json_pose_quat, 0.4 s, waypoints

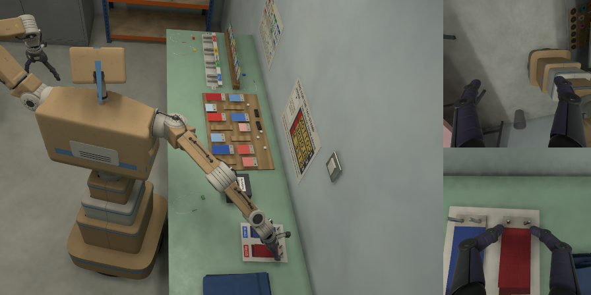R -230 -821 28, 5 -49 -87, -98 -18 4, 44, tips 0 -31 146, 0 30 146. L 288 413 235, 0 0 -100, 0 -100 0, 126, tips 0 75 146, 0 -74 147. Base. Camera -915 -454 1528, 62 -2 -79, 16 -98 15
{"right": {"position": [-0.230, -0.821, 0.028], "rotation": [0.179, 0.746, -0.615, 0.184], "gripper": 0.044, "thumb": [0.000, -0.031, 0.146], "index": [0.000, 0.030, 0.146]}, "left": {"position": [0.288, 0.413, 0.235], "rotation": [0.000, -1.000, 0.000, 0.000], "gripper": 0.126, "thumb": [0.000, 0.075, 0.146], "index": [0.000, -0.074, 0.147]}, "base": [0.000, 0.000, 0.000]}

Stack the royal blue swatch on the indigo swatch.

{"right": {"position": [-0.230, -0.821, 0.043], "gripper": 0.046, "thumb": [0.000, -0.032, 0.146], "index": [0.000, 0.031, 0.146]}, "left": {"rotation": [0.000, -1.000, 0.000, 0.001]}}
